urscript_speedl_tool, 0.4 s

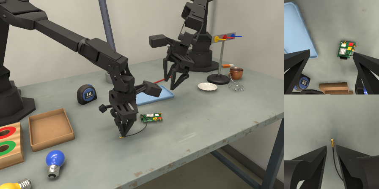R -67 369 500, -1 100 0, -35 0 94, 14. L 81 285 654, -35 94 -3, 18 4 -98, 66. Camera 394, -2 45 89, 100 4 0

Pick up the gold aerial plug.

speedl(in_tool([-0.007, 0.003, 0.031, -0.02, 0.02, 0.01]), a=5) # right
rq_move(200) # right
speedl(in_tool([0.000, 0.000, 0.000, 0.00, 0.00, 0.00]), a=5) # left
rq_move(0) # left
